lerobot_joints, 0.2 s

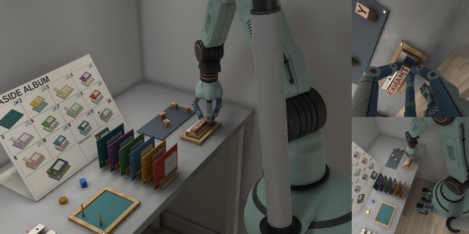R joints 29 19 124 7 29 142, 325 -197 44, 0 -2 -100, -100 -7 1, 15, tips 0 -30 147, 8 3 147, -7 3 147. Torso joints 242. Base. Camera -342 894 779, 52 -70 -49, -81 -58 -2
{"j1.pos": 28.8, "j2.pos": 19.2, "j3.pos": 123.5, "j4.pos": 6.8, "j5.pos": 28.8, "j6.pos": 141.8, "grip.pos": 10, "thumb_x.pos": 0.0, "thumb_y.pos": -29.5, "thumb_z.pos": 147.0, "index_x.pos": 8.2, "index_y.pos": 3.4, "index_z.pos": 147.2, "middle_x.pos": -6.8, "middle_y.pos": 3.3, "middle_z.pos": 146.6, "t1.pos": 241.7, "forward.pos": 0.0, "left.pos": 0.0, "turn_left.pos": 0.0}

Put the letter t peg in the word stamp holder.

{"j1.pos": 28.7, "j2.pos": 19.3, "j3.pos": 123.5, "j4.pos": 6.7, "j5.pos": 28.7, "j6.pos": 142.4, "grip.pos": 0, "thumb_x.pos": 0.0, "thumb_y.pos": -26.3, "thumb_z.pos": 146.0, "index_x.pos": 7.5, "index_y.pos": 1.4, "index_z.pos": 146.4, "middle_x.pos": -5.3, "middle_y.pos": 0.6, "middle_z.pos": 145.3, "t1.pos": 241.7, "forward.pos": -0.2, "left.pos": 0.0, "turn_left.pos": 0.0}
